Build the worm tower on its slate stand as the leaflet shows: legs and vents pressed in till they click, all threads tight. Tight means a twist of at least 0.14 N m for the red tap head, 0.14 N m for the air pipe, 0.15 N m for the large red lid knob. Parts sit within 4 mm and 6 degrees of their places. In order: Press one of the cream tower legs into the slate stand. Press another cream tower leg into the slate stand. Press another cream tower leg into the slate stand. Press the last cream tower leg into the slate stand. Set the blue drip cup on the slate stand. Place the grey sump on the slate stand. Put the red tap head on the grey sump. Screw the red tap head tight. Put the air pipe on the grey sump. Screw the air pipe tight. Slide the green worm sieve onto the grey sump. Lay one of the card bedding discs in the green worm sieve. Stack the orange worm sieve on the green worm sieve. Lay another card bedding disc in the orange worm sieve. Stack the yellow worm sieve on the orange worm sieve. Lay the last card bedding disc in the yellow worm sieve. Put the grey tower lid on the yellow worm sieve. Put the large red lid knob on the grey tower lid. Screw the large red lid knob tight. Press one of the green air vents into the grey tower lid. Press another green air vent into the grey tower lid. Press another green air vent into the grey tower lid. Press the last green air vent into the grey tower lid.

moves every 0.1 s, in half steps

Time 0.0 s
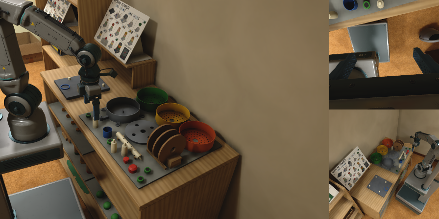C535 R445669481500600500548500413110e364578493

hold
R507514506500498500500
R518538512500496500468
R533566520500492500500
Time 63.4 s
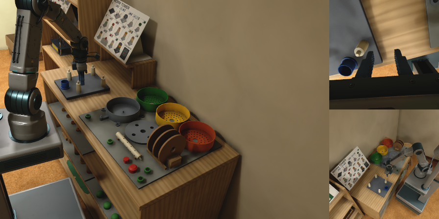C535 R410706592499600501538501408039e380586535

R594514430499508498493
R595514432499508498500
R595514432499510498493
R593514433500510500500e533504496
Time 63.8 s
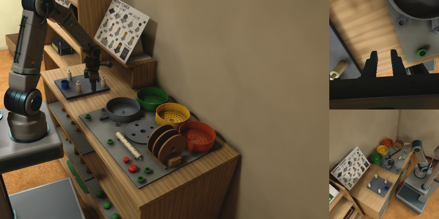C535 R429709578500600501532501405025e388586532

R593514433498508501500
R595514432498508501500
R595514432499508498500
R594514430499510498500
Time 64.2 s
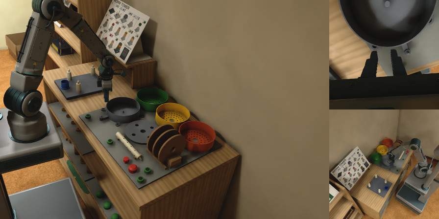C535 R447712564500600500527500404025e397587532

R592512431499510498500
R595514432500510500500
R591514434500508500500
R576512445500506500500
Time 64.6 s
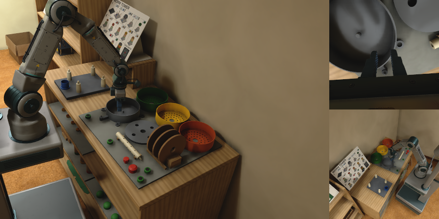C535 R466714550499600500521500402025e408591531

R558508457499504498500
R532504477
hold
R500500500500500500500
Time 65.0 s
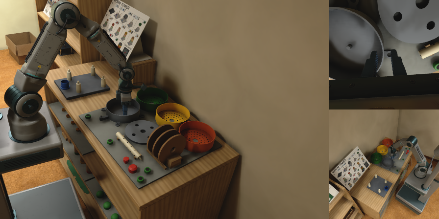C535 R472715546500600500520500402025e413593530

hold
hold
R498528501500502500500
R497556503
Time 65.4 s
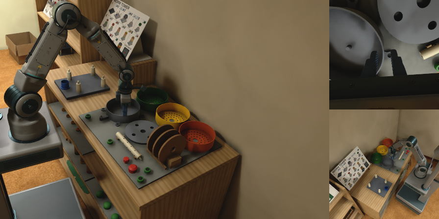C535 R471719546500600500519500402025e414593530

R497566503
R499552503
R500530500
R500512500
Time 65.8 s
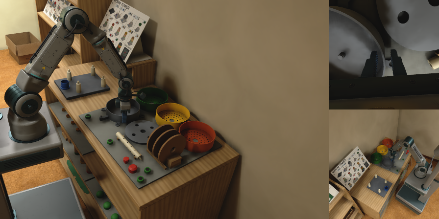C535 R471728547500600500519500402025e420598534

hold
R500498500500500500475
hold
hold
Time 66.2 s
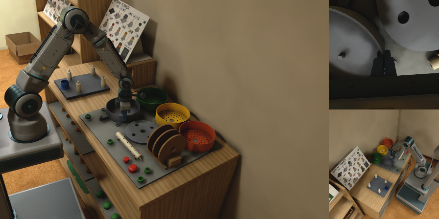C535 R471728547500600500519500402001e420598534

hold
hold
hold
R498472501
R495442504
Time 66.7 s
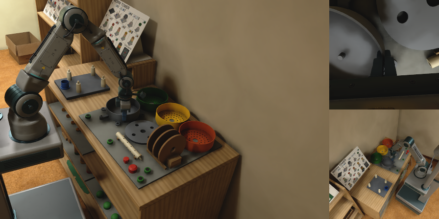C535 R471725547500600500519500402002e419598534

R482414519
R466406532
R448416551500502500500
R436434563
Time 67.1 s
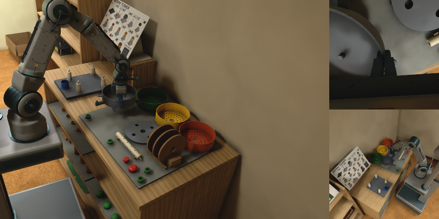C535 R463707554500600500518499402002e406589529

R426454574
R423466578503502501500
R420478581503502501500
R418486582e457498517
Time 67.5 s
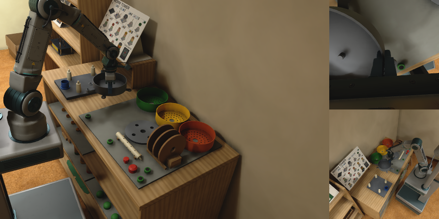C535 R448701570500600500517500401002e395586529

R417494585
R418496582501502502500
R420500581
R418500582503502501500
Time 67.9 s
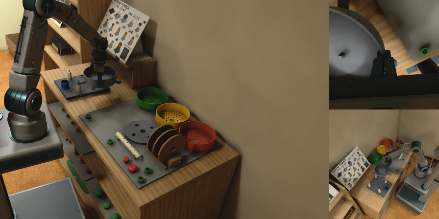C535 R432701587500600499516499401002e388587534

R416500583
R418500582502502499500
R420500581
R421502579501502502500
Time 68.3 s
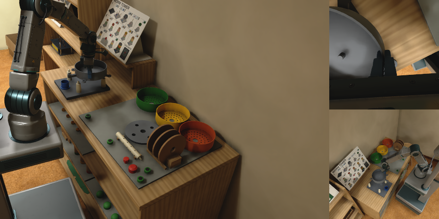C535 R415701604501600499514499401002e381590541

R436510563
R456516544
R477514523
hold
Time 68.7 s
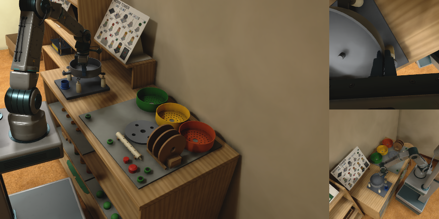C535 R407704612500600499514499401002e378593547

hold
hold
hold
hold
R500502500503500501500
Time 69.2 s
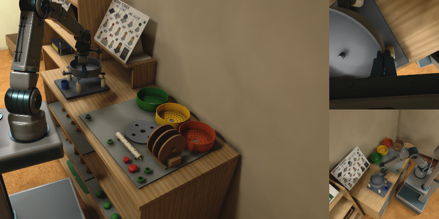C535 R407704612500600500514500401002e378593547

R500506500
R500510500
R498510501502502499500
R498510501
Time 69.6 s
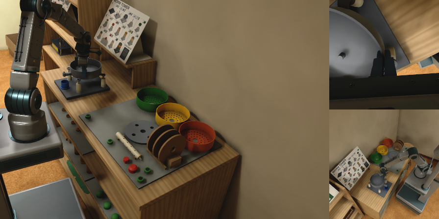C535 R407706612500600500513500401002e378594548

R500510500
R502510499
R500510500
R499510498
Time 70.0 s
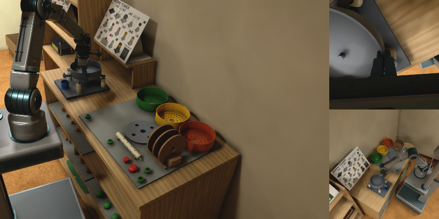C535 R407708612500600501513501401002e379594549

R499510498
R500510500
R500508500
R500508500
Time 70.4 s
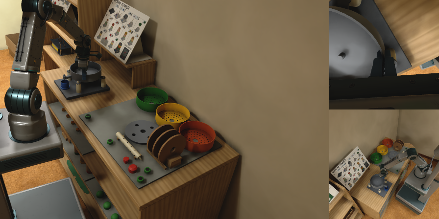C535 R407711612500600500513500401002e379595550

R500508500
hold
R500498500
hold
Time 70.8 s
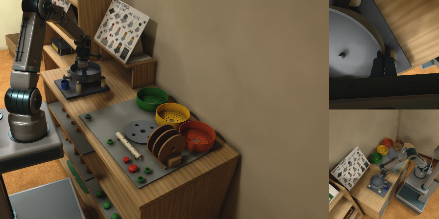C535 R407711612500600500513500401002e379595551

hold
hold
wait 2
R500498500503500501522
R500496500500500500500
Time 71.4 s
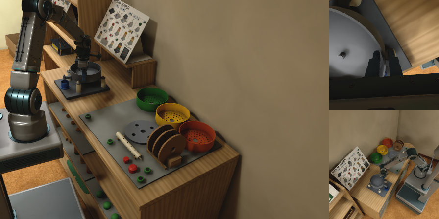C535 R407711612500600501513501401024e379595550

R500472500500500500500
R502446495500498500500
R517434469502490499500
R534444439500480500500
